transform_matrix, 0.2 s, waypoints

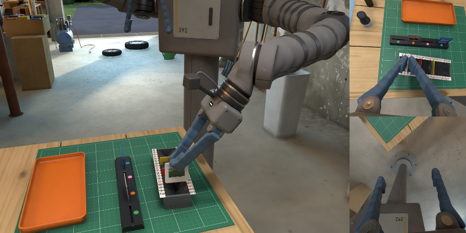R 327 -94 305, 0 0 -100, 14 -99 0, 124. L 723 144 99, 28 -54 -80, -88 -47 1, 0. Camera 1214 316 436, -86 -31 -41, -34 94 0
right matrix: 0.991 0.137 -0.001 0.327 0.137 -0.991 0.001 -0.094 -0.001 -0.001 -1.000 0.305; gripper: 0.124
left matrix: 0.376 -0.883 0.279 0.723 -0.703 -0.468 -0.535 0.144 0.604 0.005 -0.797 0.099; gripper: 0.000

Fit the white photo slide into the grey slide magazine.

left matrix: 0.382 -0.879 0.285 0.723 -0.700 -0.477 -0.532 0.142 0.604 0.004 -0.797 0.087
